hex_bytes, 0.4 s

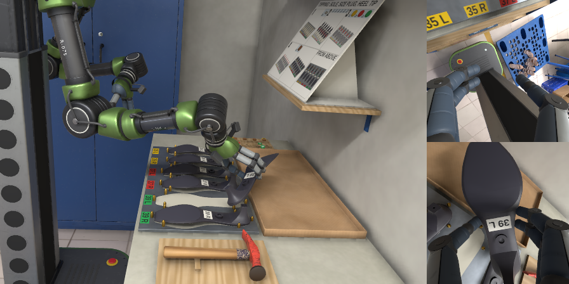R 139 413 934, 73 67 15, 57 -47 -67, 53, tips 0 -35 145, 12 36 146, -12 34 146. L -291 389 1231, 1 91 -42, -35 -39 -85, 58, tips 0 39 146, 12 -37 147, -12 -37 147. Base. Camera 1321, 3 33 94, 100 -9 0

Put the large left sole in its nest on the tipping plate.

7C678A72F80587C317B2780080080080080080080080080080080080080080080089B800800800800800800800800800800800800
